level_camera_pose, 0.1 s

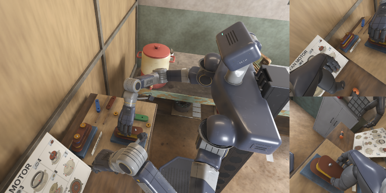R -46 807 600, -1 100 1, -19 1 -98, 42, tips 15 19 124, 21 76 125, 4 76 125, -13 75 121, -28 74 109. L -103 696 334, 1 100 0, 86 0 -52, 40, tips 15 -19 124, 21 -74 126, 4 -74 126, -12 -75 122, -27 -76 110. Base. Camera 912, 3 69 73, 100 -4 0
R489702400499600501481501402042t500500500i500500500m500500500r500500500l500500500 L474674334501600500586500448040t500500500i500500500m500500500r500500500l500500500 B500500500

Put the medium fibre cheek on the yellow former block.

R489702400499600501481501402027t501530491i500482496m500490497r501496500 Lt500501500i500499500
